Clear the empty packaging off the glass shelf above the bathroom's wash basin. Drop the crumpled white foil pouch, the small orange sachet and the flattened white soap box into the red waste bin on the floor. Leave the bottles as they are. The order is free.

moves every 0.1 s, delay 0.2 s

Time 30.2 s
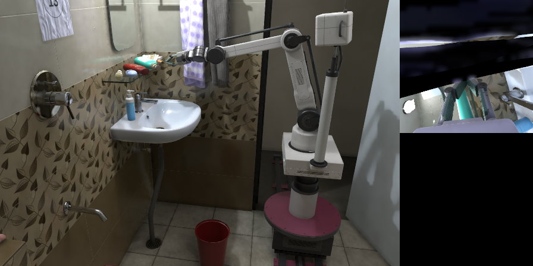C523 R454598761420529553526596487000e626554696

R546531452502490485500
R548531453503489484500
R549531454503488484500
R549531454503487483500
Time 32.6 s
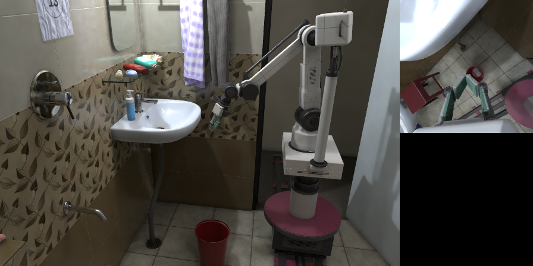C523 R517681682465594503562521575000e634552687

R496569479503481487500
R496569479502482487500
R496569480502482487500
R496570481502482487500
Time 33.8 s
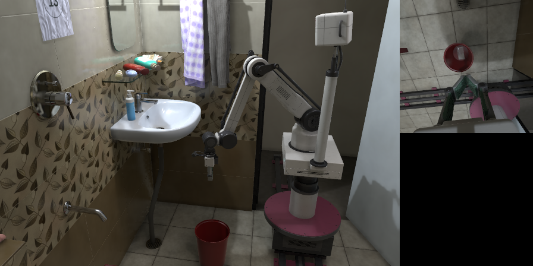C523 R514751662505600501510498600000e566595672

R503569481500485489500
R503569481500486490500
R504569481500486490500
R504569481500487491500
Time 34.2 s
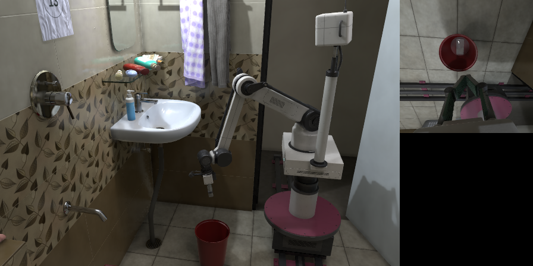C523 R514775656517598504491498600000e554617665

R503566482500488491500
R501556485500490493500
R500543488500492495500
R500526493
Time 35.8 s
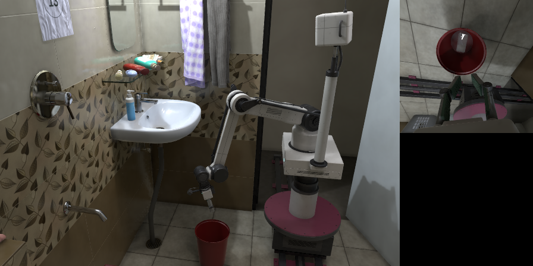C523 R515784654521598505486498599033e552623663

R498431520499516511500
R499431520499516511500
R499431520499516511500
R500431520499516511500
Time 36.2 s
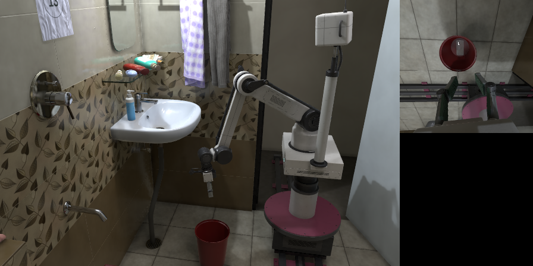C523 R514760661510600501504498600044e563600671

R501431520499517511500
R501431519499517511500
R502430519499517512500
R502430520498517512500
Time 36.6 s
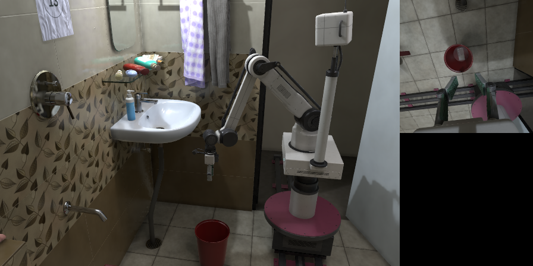C523 R514737667498600499523501597044e579580677

R502430520498518513500
R501431521498519513500
R501431522498519513500
R501431523498519513500
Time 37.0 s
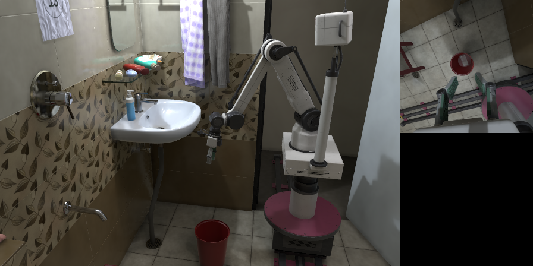C523 R515714674484599499542508591044e601563683

R500432524497519514500
R498432525497520515500
R496434526496520515500
R494436528496520515500
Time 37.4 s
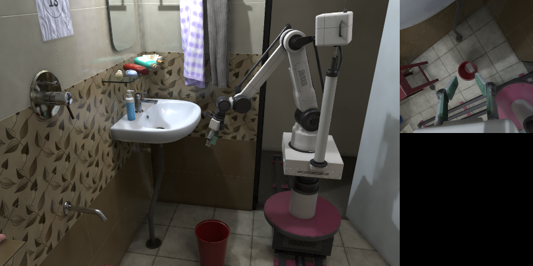C523 R515691682469595501559518579044e626554687

R491439529496520515500
R489441530497520515500
R486443531496520516500
R483445532496519516500
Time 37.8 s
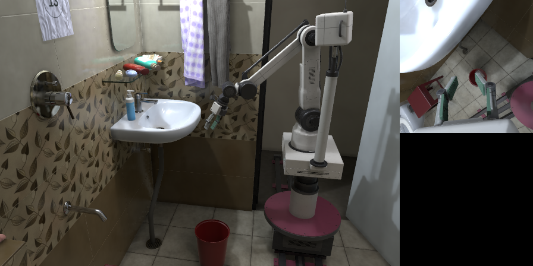C523 R513670691455589506571532563044e646550689

R480448534496519517500
R477450535496519517500
R473453537496519517500
R470454538496519517500
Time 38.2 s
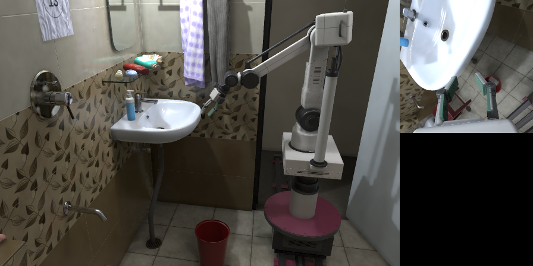C523 R507653702442580513576548544044e656550689

R466456539495518517500
R464458540495518517500
R460460542495517518500
R457461543496517518500
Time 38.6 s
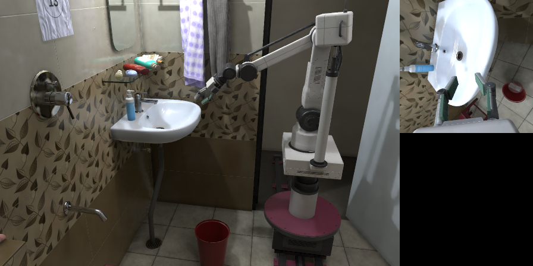C523 R497638715432570522573564525044e656550689

R455461544496516518500
R453462544496516518500
R452463545496515518500
R452464545496514518500
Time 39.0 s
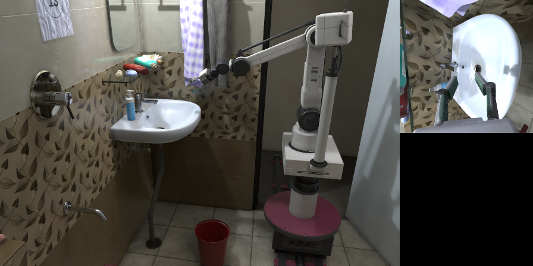C523 R482625729424557532562578508044e648550690

R452464545497513517500
R453464545497512517500
R454464546497511516500
R455465547497511516500
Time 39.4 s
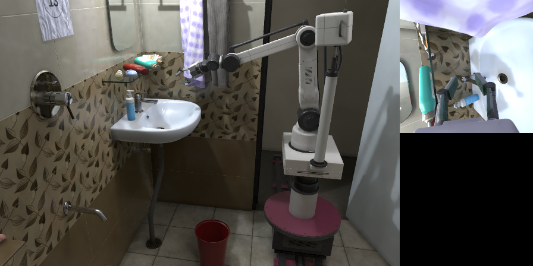C523 R467613744420544542546589496044e636551693

R457465548498510515500
R459467547498509514500
R467473542499507511500
R475479534499505509500
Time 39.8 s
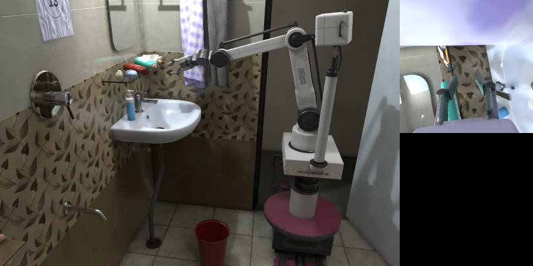C523 R452601759419532550530595488044e623555697

R485487520
R493494510
hold
hold
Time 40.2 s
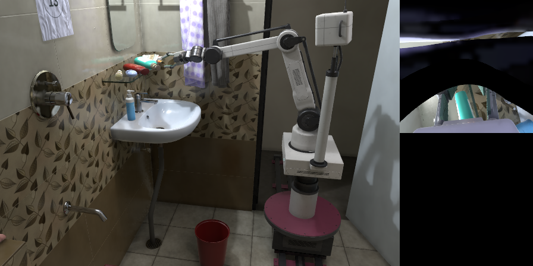C523 R446596768419527553522596485044e617557700

hold
hold
R495502505500500500497
R490504510500500500495
R485507516
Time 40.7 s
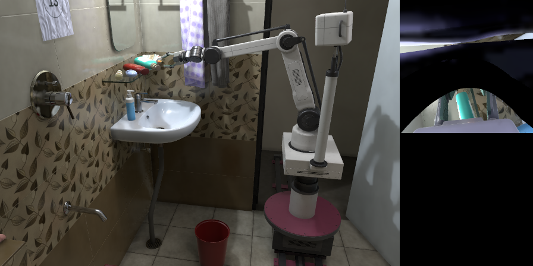C523 R446596768419526553522597486044e616557700

R483507518500500500497
R483507518
R485507516
R491507511
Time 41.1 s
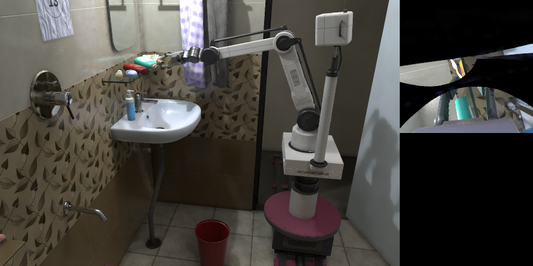C523 R441598773419526553522597486036e610560703

R495508506
R499507502
R500506500
R502504500
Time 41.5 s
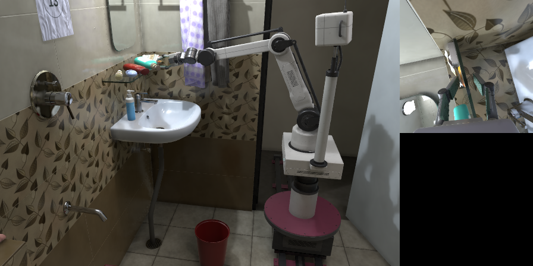C523 R438600777419526553522597486036e607561705

R504502499
R506501499
R507501499
R505499499
